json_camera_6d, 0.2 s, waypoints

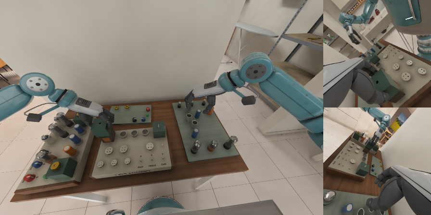R 149 7 456, -1 69 73, -94 -26 24, 46, tips 15 17 124, 21 77 125, 4 77 125. L -255 71 462, 1 70 72, -99 8 -7, 53, tips 15 -12 124, 21 -79 125, 4 -80 125. Base. Head -6 47. Camera 550, 0 -69 -73
{"right": {"position": [0.149, 0.007, 0.456], "rotation": [-0.353, 0.678, -0.645, -0.936, -0.262, 0.237], "gripper": 0.046, "thumb": [0.015, 0.017, 0.124], "index": [0.021, 0.077, 0.125], "middle": [0.004, 0.077, 0.125]}, "left": {"position": [-0.255, 0.071, 0.462], "rotation": [0.108, 0.714, -0.692, -0.994, 0.081, -0.071], "gripper": 0.053, "thumb": [0.015, -0.012, 0.124], "index": [0.021, -0.079, 0.125], "middle": [0.004, -0.080, 0.125]}, "base": [0.000, 0.000, 0.000], "head": [-0.108, 0.812]}

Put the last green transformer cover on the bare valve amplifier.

{"right": {"position": [0.149, 0.007, 0.456], "rotation": [-0.353, 0.678, -0.645, -0.936, -0.262, 0.237], "gripper": 0.046, "thumb": [0.015, 0.016, 0.124], "index": [0.021, 0.077, 0.125], "middle": [0.004, 0.077, 0.125]}, "left": {"position": [-0.255, 0.086, 0.477], "rotation": [0.108, 0.715, -0.691, -0.994, 0.079, -0.074], "gripper": 0.038, "thumb": [0.016, -0.032, 0.121], "index": [0.020, -0.067, 0.123], "middle": [0.004, -0.072, 0.124]}, "base": [0.000, 0.000, 0.000], "head": [-0.108, 0.812]}
